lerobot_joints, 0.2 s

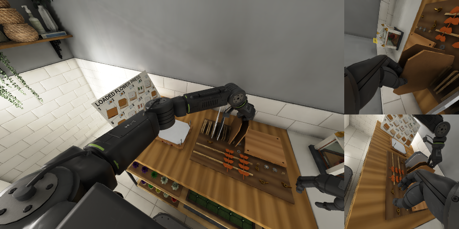R joints 117 95 -120 127 104 -56 -31, 382 -300 985, 0 0 -100, 54 84 0, 30, tips 13 18 105, 19 61 105, 5 60 106, -9 34 55, -18 33 50. L joints 79 4 -75 58 75 -52 -49, 657 -100 988, 50 5 -87, -1 100 4, 0, tips 12 -33 105, 18 -44 105, 3 -44 105, -8 -34 48, -18 -34 43. Torso joints 725. Base. Head 26 43. Camera 128 34 1400, 66 32 -68, 44 -90 0
{"right_j1.pos": 116.8, "right_j2.pos": 94.9, "right_j3.pos": -119.9, "right_j4.pos": 126.6, "right_j5.pos": 104.2, "right_j6.pos": -55.6, "right_j7.pos": -31.0, "right_grip.pos": 37, "right_thumb_x.pos": 12.8, "right_thumb_y.pos": 17.9, "right_thumb_z.pos": 104.5, "right_index_x.pos": 19.5, "right_index_y.pos": 60.8, "right_index_z.pos": 105.1, "right_middle_x.pos": 4.9, "right_middle_y.pos": 60.3, "right_middle_z.pos": 105.7, "right_ring_x.pos": -8.7, "right_ring_y.pos": 33.9, "right_ring_z.pos": 55.2, "right_little_x.pos": -17.7, "right_little_y.pos": 33.1, "right_little_z.pos": 49.7, "left_j1.pos": 78.7, "left_j2.pos": 3.6, "left_j3.pos": -74.8, "left_j4.pos": 57.6, "left_j5.pos": 74.9, "left_j6.pos": -51.6, "left_j7.pos": -49.2, "left_grip.pos": 0, "left_thumb_x.pos": 11.6, "left_thumb_y.pos": -33.0, "left_thumb_z.pos": 104.5, "left_index_x.pos": 18.5, "left_index_y.pos": -44.3, "left_index_z.pos": 104.9, "left_middle_x.pos": 3.0, "left_middle_y.pos": -44.2, "left_middle_z.pos": 105.0, "left_ring_x.pos": -8.2, "left_ring_y.pos": -34.0, "left_ring_z.pos": 47.8, "left_little_x.pos": -18.1, "left_little_y.pos": -33.8, "left_little_z.pos": 43.3, "t1.pos": 724.8, "forward.pos": 0.0, "left.pos": 0.0, "turn_left.pos": 0.0, "pan.pos": 25.9, "tilt.pos": 43.0}

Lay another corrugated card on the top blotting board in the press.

{"right_j1.pos": 116.8, "right_j2.pos": 94.9, "right_j3.pos": -119.9, "right_j4.pos": 126.6, "right_j5.pos": 104.1, "right_j6.pos": -55.6, "right_j7.pos": -31.0, "right_grip.pos": 37, "right_thumb_x.pos": 12.9, "right_thumb_y.pos": 18.0, "right_thumb_z.pos": 104.5, "right_index_x.pos": 19.5, "right_index_y.pos": 61.3, "right_index_z.pos": 105.6, "right_middle_x.pos": 4.9, "right_middle_y.pos": 60.3, "right_middle_z.pos": 105.6, "right_ring_x.pos": -8.8, "right_ring_y.pos": 33.8, "right_ring_z.pos": 55.1, "right_little_x.pos": -17.3, "right_little_y.pos": 33.1, "right_little_z.pos": 49.9, "left_j1.pos": 79.7, "left_j2.pos": 3.7, "left_j3.pos": -74.3, "left_j4.pos": 57.9, "left_j5.pos": 75.3, "left_j6.pos": -52.8, "left_j7.pos": -48.9, "left_grip.pos": 0, "left_thumb_x.pos": 15.3, "left_thumb_y.pos": -54.7, "left_thumb_z.pos": 94.8, "left_index_x.pos": 17.1, "left_index_y.pos": -35.0, "left_index_z.pos": 100.8, "left_middle_x.pos": 3.9, "left_middle_y.pos": -33.0, "left_middle_z.pos": 99.0, "left_ring_x.pos": -8.2, "left_ring_y.pos": -35.1, "left_ring_z.pos": 46.8, "left_little_x.pos": -18.1, "left_little_y.pos": -34.8, "left_little_z.pos": 43.3, "t1.pos": 724.8, "forward.pos": 0.0, "left.pos": 0.0, "turn_left.pos": 0.0, "pan.pos": 25.9, "tilt.pos": 43.0}
